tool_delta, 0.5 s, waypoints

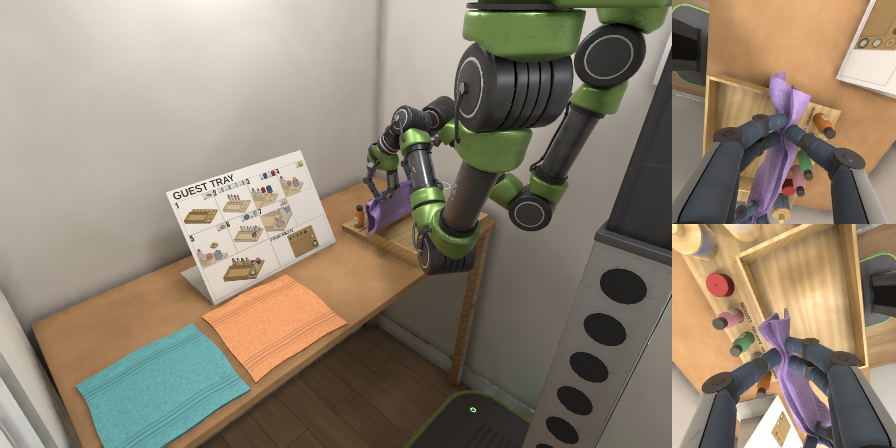R 229 504 1146, -2 100 2, 49 3 -87, 3, tips 0 -10 142, 12 8 145, -12 10 145. L 118 505 1039, -3 100 1, -82 -3 57, 0, tips 0 9 142, 12 -5 145, -12 -10 145. Base. Camera 677, -1 50 87, 100 2 0

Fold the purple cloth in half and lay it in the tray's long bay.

R551485501501501507497t500519491i500483492m500484492 L448493500498499502500t500483491i500516492m500516493 B500500500
